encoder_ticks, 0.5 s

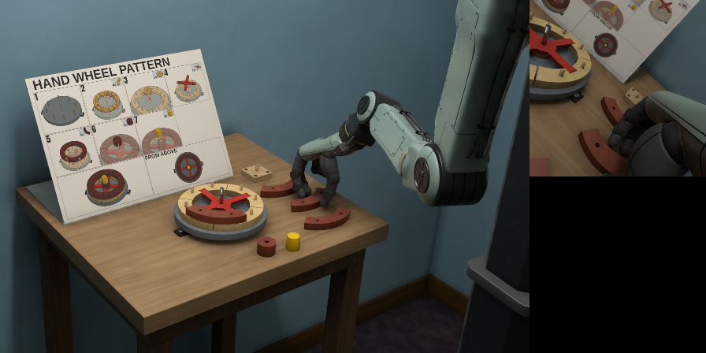R joints 19 2 89 24 -61 -41, 565 -72 26, 0 0 -100, 96 29 0, 37, tips 20 27 148, 31 83 150, 8 84 150, -13 48 79. Torso joints 839. Base. Camera -702 858 854, 75 -48 -45, -51 -86 6
2261,2070,3059,2316,1349,1577,37,20,27,148,31,83,150,8,84,150,-13,48,79,839,0,0,2048

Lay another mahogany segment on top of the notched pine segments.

2262,2070,3045,2321,1364,1569,13,20,32,148,31,76,150,8,76,150,-13,48,80,839,0,0,2048
